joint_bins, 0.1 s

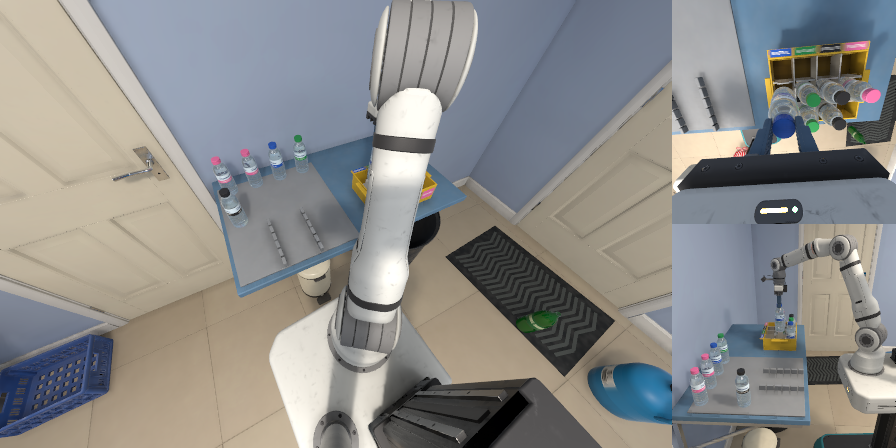R joints 40 20 91 0 69 -36, 473 -341 283, 1 0 -100, -6 -100 0, 30. Torso joints 529. Base. Camera -12 112 692, 52 -30 -80, -50 -86 0

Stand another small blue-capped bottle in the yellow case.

128 128 129 128 127 128 43 128 128 128 128
